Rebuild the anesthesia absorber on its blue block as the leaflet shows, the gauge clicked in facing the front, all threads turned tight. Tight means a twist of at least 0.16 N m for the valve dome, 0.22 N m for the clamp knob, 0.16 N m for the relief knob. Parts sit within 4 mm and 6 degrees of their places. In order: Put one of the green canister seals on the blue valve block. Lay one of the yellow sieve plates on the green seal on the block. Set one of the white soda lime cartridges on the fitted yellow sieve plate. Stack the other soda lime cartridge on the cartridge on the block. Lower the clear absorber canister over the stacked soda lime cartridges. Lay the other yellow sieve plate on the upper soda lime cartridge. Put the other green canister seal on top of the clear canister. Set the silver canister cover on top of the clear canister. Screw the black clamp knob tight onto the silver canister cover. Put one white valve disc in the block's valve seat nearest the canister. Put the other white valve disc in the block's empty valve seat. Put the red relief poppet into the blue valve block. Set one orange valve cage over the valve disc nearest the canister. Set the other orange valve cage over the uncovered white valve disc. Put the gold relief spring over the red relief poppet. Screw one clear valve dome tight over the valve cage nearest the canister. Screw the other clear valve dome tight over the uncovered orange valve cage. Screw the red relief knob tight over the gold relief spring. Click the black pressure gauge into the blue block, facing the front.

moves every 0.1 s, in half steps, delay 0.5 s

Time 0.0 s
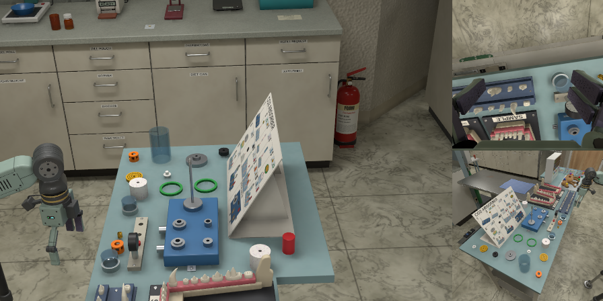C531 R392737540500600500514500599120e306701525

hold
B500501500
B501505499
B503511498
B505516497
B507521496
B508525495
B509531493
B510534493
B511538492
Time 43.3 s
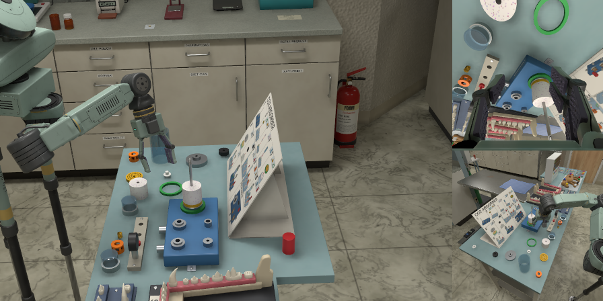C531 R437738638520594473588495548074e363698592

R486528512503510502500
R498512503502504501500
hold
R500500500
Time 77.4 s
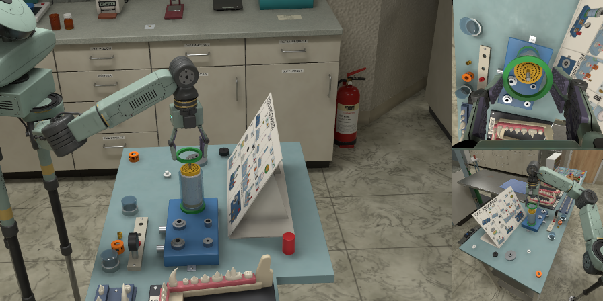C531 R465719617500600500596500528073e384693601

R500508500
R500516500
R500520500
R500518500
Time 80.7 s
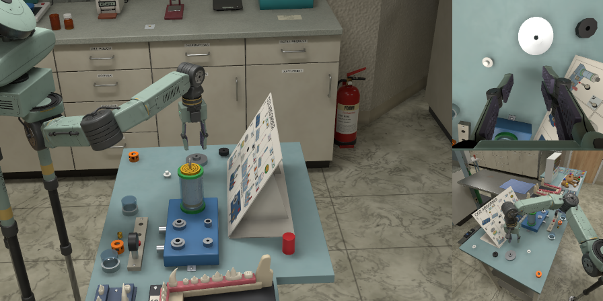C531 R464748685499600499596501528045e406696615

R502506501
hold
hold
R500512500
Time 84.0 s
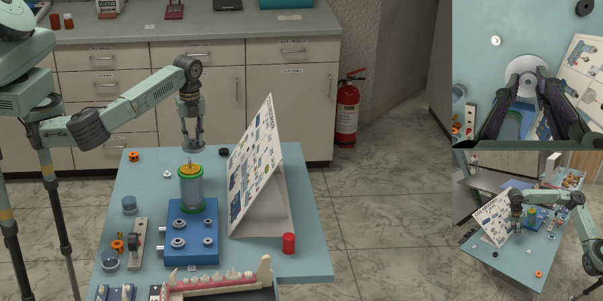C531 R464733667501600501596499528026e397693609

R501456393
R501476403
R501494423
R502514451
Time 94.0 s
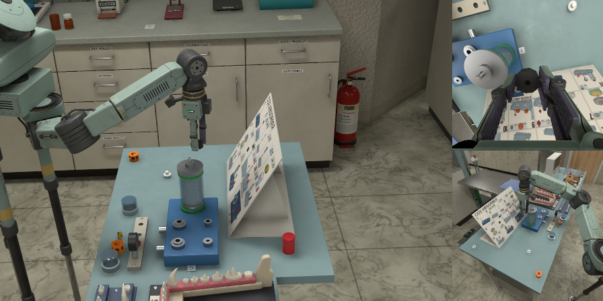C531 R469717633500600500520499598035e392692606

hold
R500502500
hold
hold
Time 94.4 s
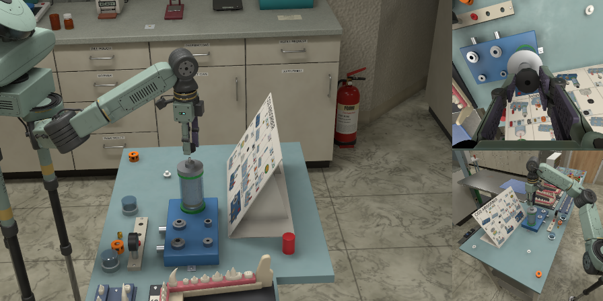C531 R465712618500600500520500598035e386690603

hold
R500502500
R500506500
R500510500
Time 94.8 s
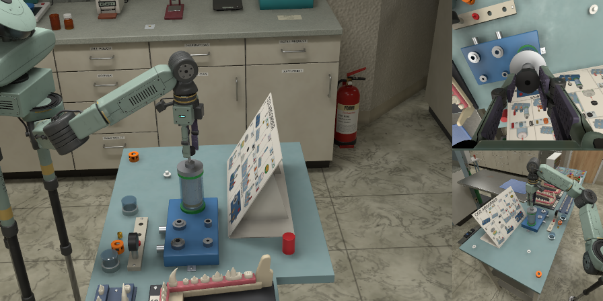C531 R465713617500600500520500598035e385691602

R500510500
R500510500
R500510500
R500510500
R500510500
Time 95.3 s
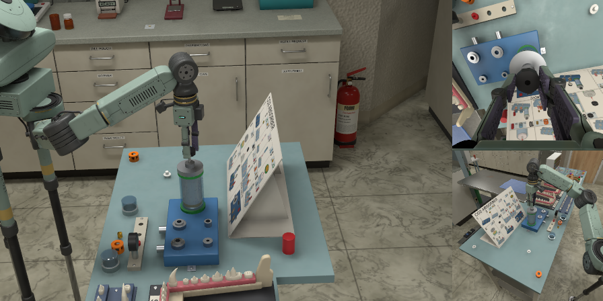C531 R465714617500600500520500598035e385691602

R500510500
R500510500
R500508500
hold
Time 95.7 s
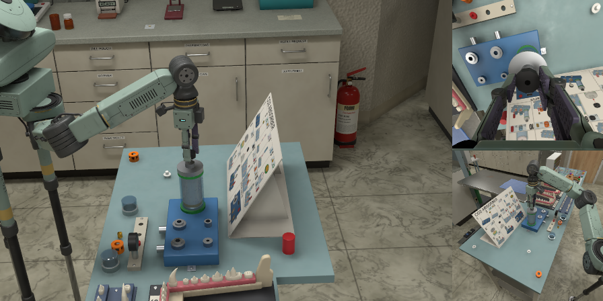C531 R465716617500600500520500598035e384693601

R500500500
hold
hold
hold
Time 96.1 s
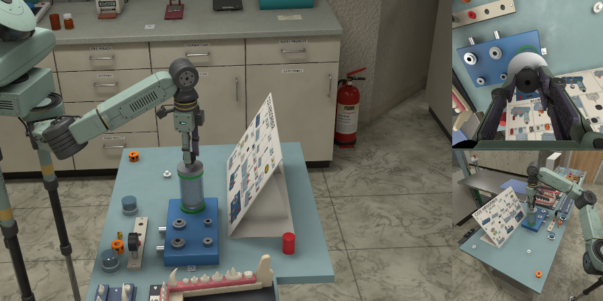C531 R465718617500600500520500598035e384694601

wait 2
R500500500500546500500
R501500498500594500500
R501500498500614500500
R501500498500616500500
R501500498500618500500
R501500498500618500500
R501500498500616500500
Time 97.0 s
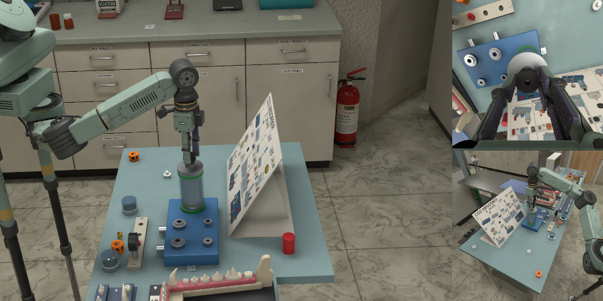C531 R465718617500600500531500595035e384693601

R501500498500618500500
R501500498500616500500
R501500498499616502500e497484508
R501500498499618502500
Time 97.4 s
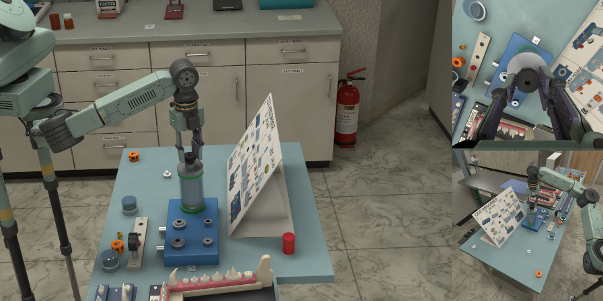C531 R465718617500600500591500541035e382689602

R501500498500616500500e500502500
R501500498500616500500
R501500498500616500500e501504498
R501500498498618499500e500500497
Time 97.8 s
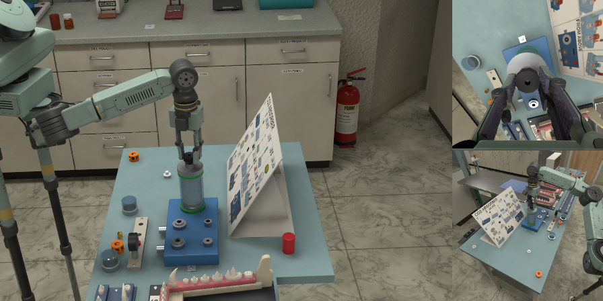C531 R465718617500600501592500460035e380684603

R500500497498618499500e498498499
R500500497499616502500e499498502
R498500499499616502500e502498501
R500500500499618502500e501504498
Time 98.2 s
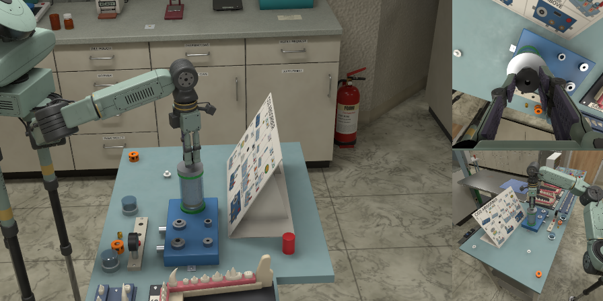C531 R465718617500600501532501405035e379683604

R500500500500620500500
R500500500500618500500e502502501
R500500500499618502500e502500501
R500500500499618502500e504508498
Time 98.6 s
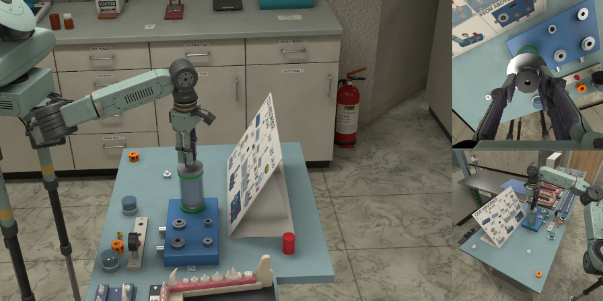C531 R465719617500600500451500413035e379683604

R500500500500616500500
R500500500500616500500e495486506
R500500500500612500500
R500500500500572500500
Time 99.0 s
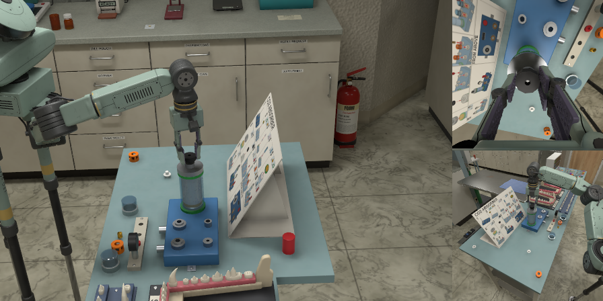C531 R465719617500600500402500479035e379683604

R500500500500528500500
hold
hold
R500500500500500500510
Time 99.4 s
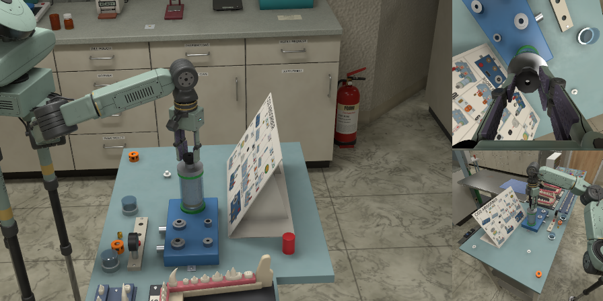C531 R465719617500600500419500558035e379682605

hold
hold
hold
R500500500500492500500
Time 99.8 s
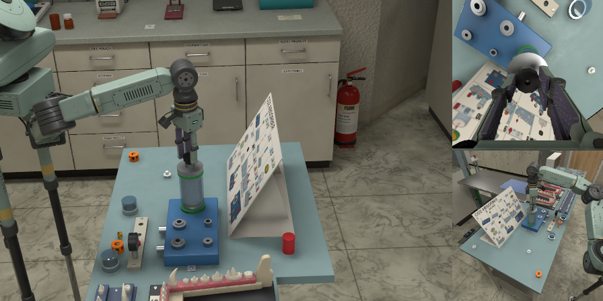C531 R465719617500600500441500581035e378680606

R501500498500452500500
R501500498500408500500
R500500500500384500500
R500500500500378500500
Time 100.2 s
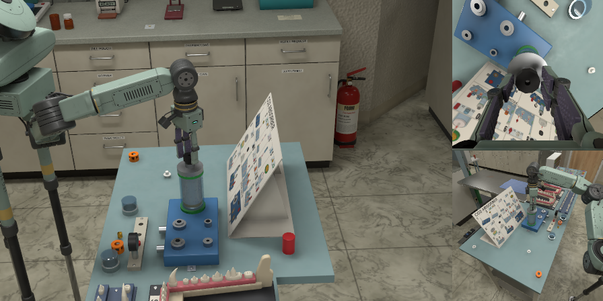C531 R465719617500600500441500581045e378680606

R500500500500378500500
R500502500500380500500
R500502500500378500500
R500500500500382500500
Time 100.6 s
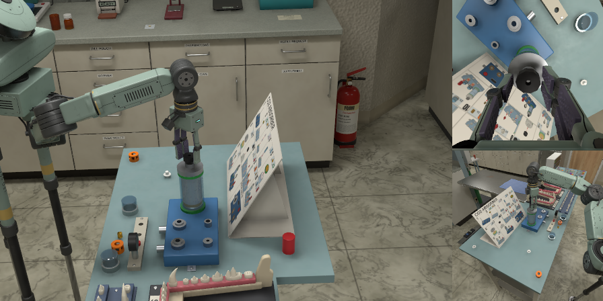C531 R465719617500600500419500558045e379682604

R502498501500380500500
R500500500500378500500e510516497
R499502502500378500500e501506498
R500500500500380500500
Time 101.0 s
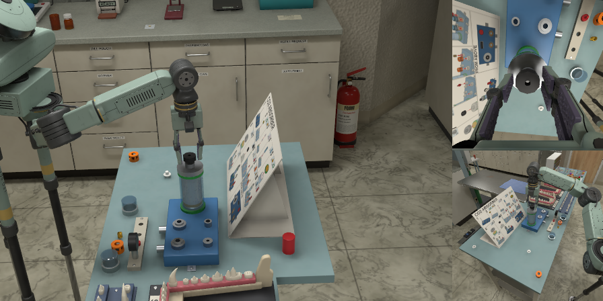C531 R465719617500600500403500474045e381688602

R500498500500378500500e499496502
R500500500500378500500
R498500499500378500500e501504498
R500502500500380500500e497496500
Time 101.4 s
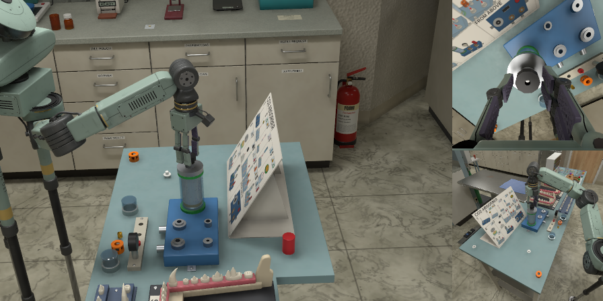C531 R465719617500600500457500410045e383692601

R500500500500382500500
R500498500500380500500e503506500
R500500500500380500500e499496502
R500502500500380500500
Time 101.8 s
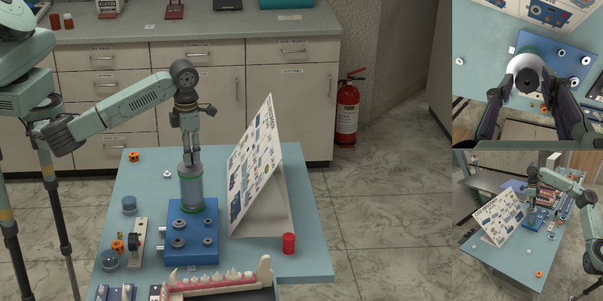C531 R465719617500600500541500409045e383692601

R500500500500378500500e499496502
R500500500500378500500e499492502
R500498500500378500500
R500500500500386500487
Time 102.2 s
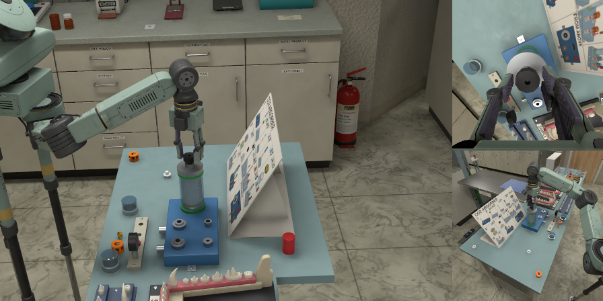C531 R465719617500600500596500472045e384693601

R501502498500426500500
R500502500500472500500
hold
hold
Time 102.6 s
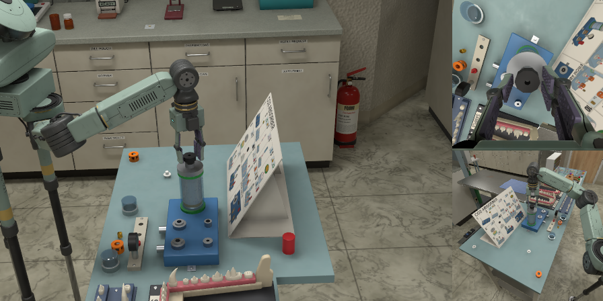C531 R465719617500600500584500554045e383692601

hold
R499500502500508500496
R499500502500548500500
R499500502500592500500
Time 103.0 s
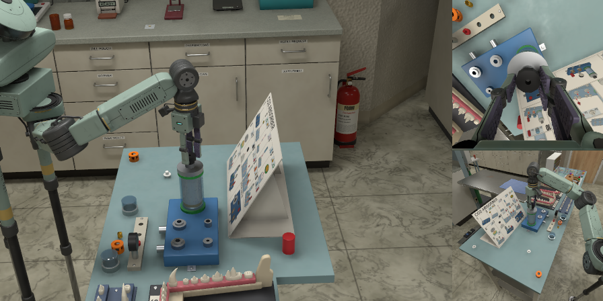C531 R465719617500600500544500590036e384694600

R499500502500618500500
R500500500500620500500
R500500500500620500500
R502500501500622500500e489468512
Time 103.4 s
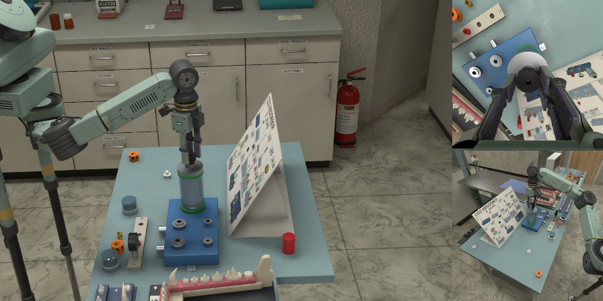C531 R465719617500600500544500590035e384694600

R502500501500622500500
R502500501500620500500
R502500501500620500500e494480508
R503500500500620500500e499492504
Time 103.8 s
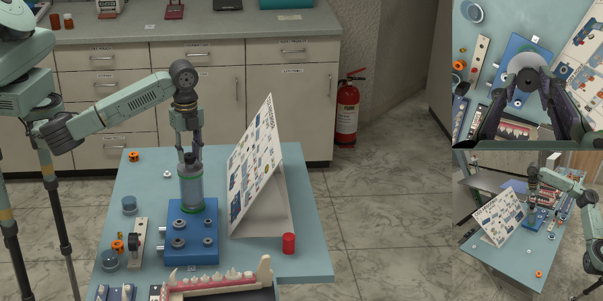C531 R465719617500600500593500536035e382690601

R503500500500622500500
R503500500500620500500e502500501
R503500500500622500500e503502500
R504500498500620500500e505508496
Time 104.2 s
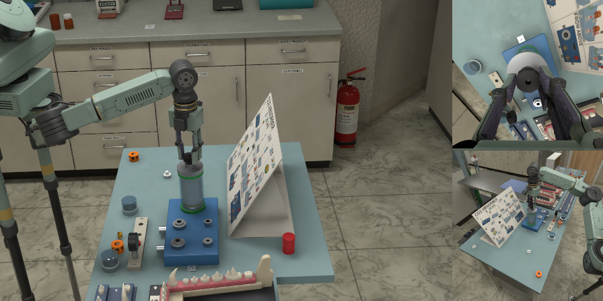C531 R465719617500600500587500451035e380684603

R502500497500622500500e500500500
R502500497498622499500e500506497
R502500497498620499500
R502500497500622500500e501502498
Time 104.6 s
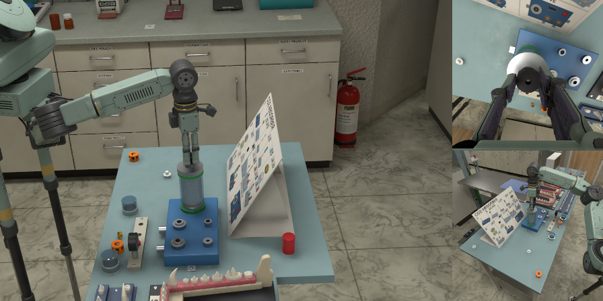C531 R465719617500600500520500402035e379683604

R501500496500620500500e500498500
R500500497500622500500e502506497
R500500497497622500500e499500502
R500500497499622502500e502502501
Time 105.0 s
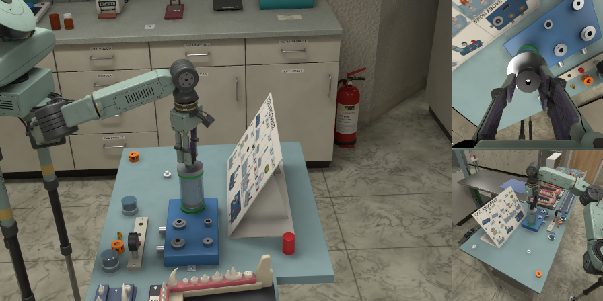C531 R465719618500600500438500421035e379683604

R500500497499622502500e499498502
R500500497500616500500
R498500499500574500500
R498500499499528502500
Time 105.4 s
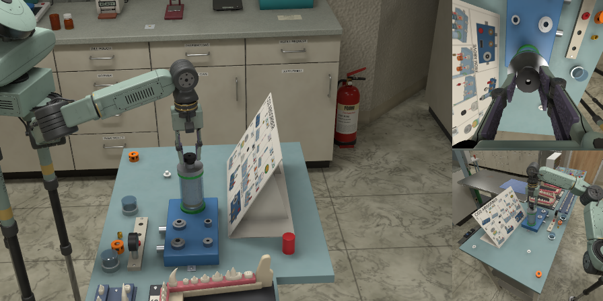C531 R465719618500600501400500496035e379683604

hold
hold
R498500499500500500510
R498500499500500500509
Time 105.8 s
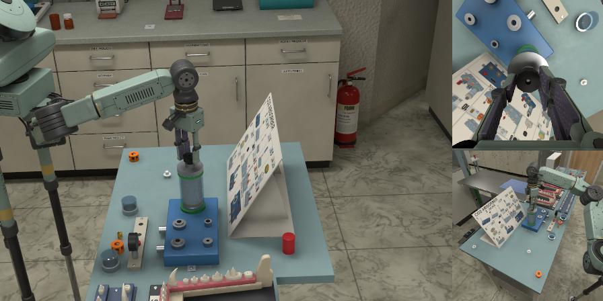C531 R465719617500600500432500573035e379682604

hold
hold
R500500500500492500500
R500500500500452500500
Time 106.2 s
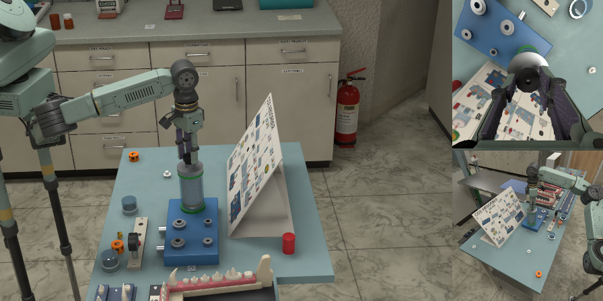C531 R465719617500600500441500581035e379681605

R500500500500408500500
R502500501500384500500
R500500500500378500500
R500500500500380500500e514532488
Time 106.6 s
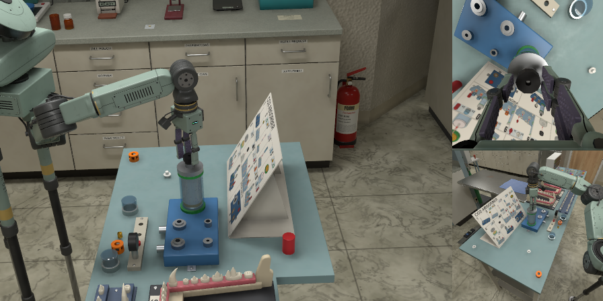C531 R465719617500600500441500581045e379681605

R500500500500378500500
R502500501500378500500
R500500500500378500500
R500500500500380500500e507512498
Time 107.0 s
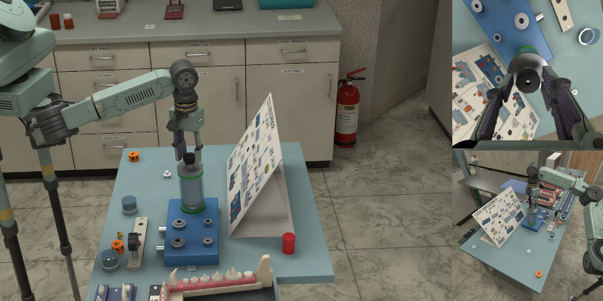C531 R465719617500600500408500539044e380685603

R500502500500380500500e500502500
R500500500500380500500
R500500500500378500500e499494502
R500500500500378500500
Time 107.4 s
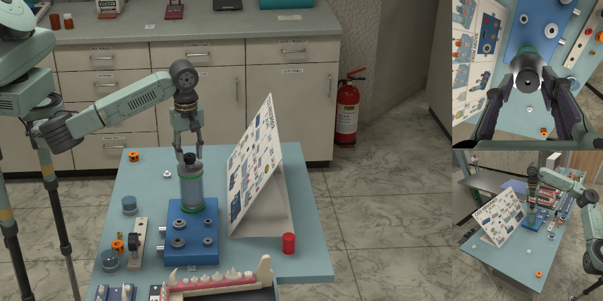C531 R465719617500600500411500454044e382691601

R497498500500380500500
R500500500500378500500e497496500
R500502500500376500500
R500500500500380500500e500502500
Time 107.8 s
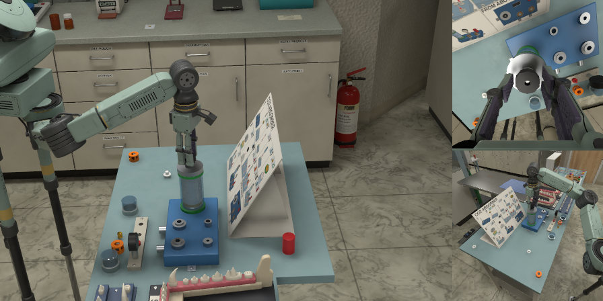C531 R465719617500600500466500406044e383693601

R500500500500380500500e499496502
R500500500500380500500
R498498499500380500500e503502500
R500500500500378500500e499496502
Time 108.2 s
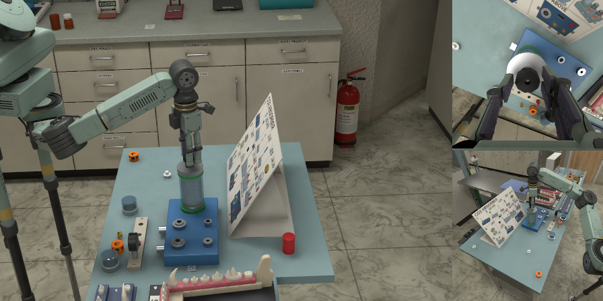C531 R465719617500600500559500419044e383693601

R500500500500380500500
R500500500500378500500e500500500
R501502498500388500487e499494502
R500500500500426500500
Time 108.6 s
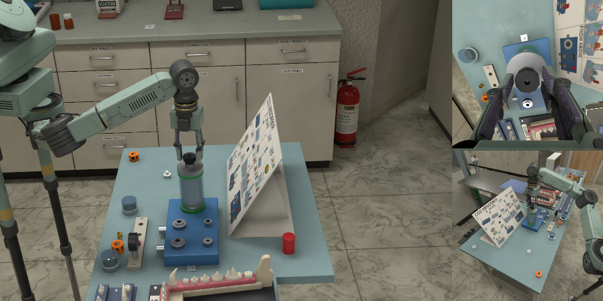C531 R465719617500600500600500492044e383692601

R500500500500472500500
R500500500
hold
hold
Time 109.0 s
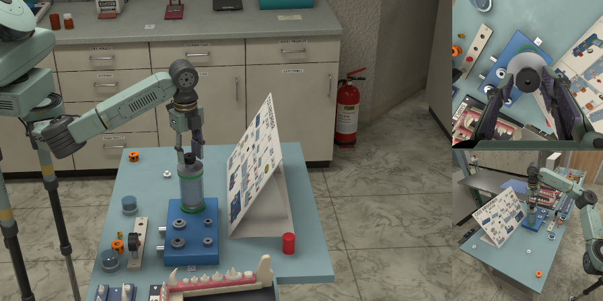C531 R465719617500600500570500571044e383693601

R500500500500508500500
R500500500500548500500
R500500500500592500500
R500500500500616500500
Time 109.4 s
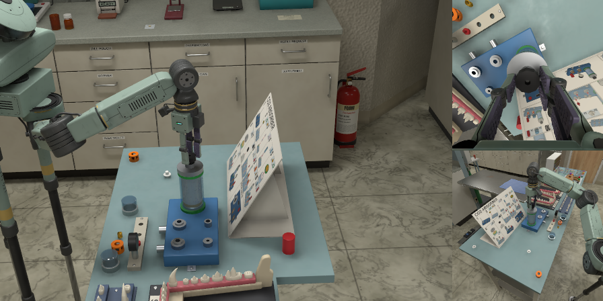C531 R465719617500600500543500590036e383692601

R500500500500620500500
R500500500500622500500e487468510
R500500500500618500500
R500500500499618502500
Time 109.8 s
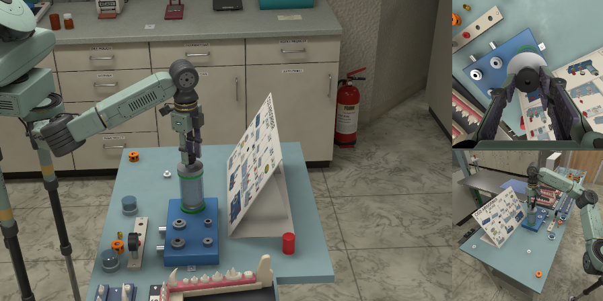C531 R465719617500600500555500584036e383692601

R500500500499622502500e498490506
R500500500500620500500
R500500500500620500500e502506497
R501500498500622500500
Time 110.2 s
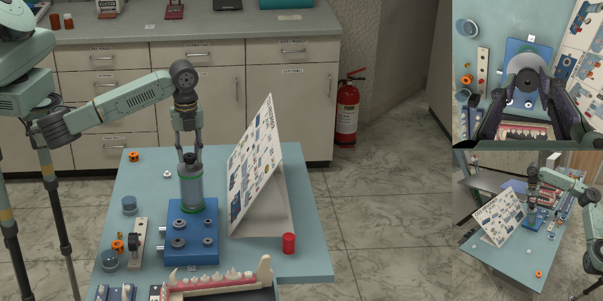C531 R465719617500600500599500514036e380686603

R502500501500622500500e501504498
R501500498500622500500
R501500498500622500500e502506497
R501500498500620500500
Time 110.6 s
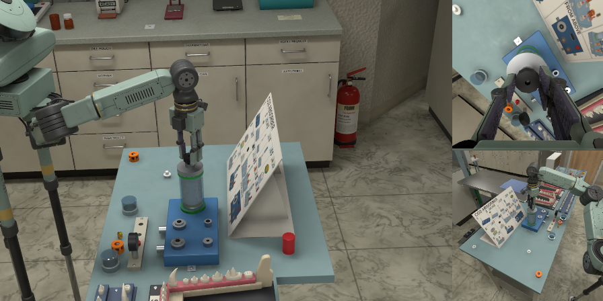C531 R465719617500600500576500435035e379683604

R503500500500620500500e503502500
R501500498497620500500e502502501
R501500498497622500500e504506498
R501500498499620502500e502500501
